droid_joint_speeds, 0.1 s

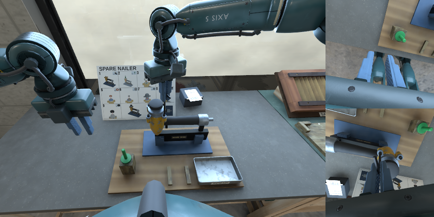R joints 118 15 -111 86 -61 80 37, 470 -31 317, -1 1 -100, -44 90 1, 4. L joints 90 55 -76 124 -83 101 -110, 367 201 290, 1 -1 -100, 0 -100 1, 24. Torso joints 457. Base. Head -3 42. Camera 113 -5 592, 74 -4 -67, -5 -100 0

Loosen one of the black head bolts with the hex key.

[0.16, -0.06, -0.23, 0.00, 0.20, -0.17, 1.92, 1.00, 0.00, -0.02, 0.00, 0.00, 0.00, 0.00, 0.02, 0.78, 0.000, 0.000, 0.000, 0.00, 0.00, 0.00]
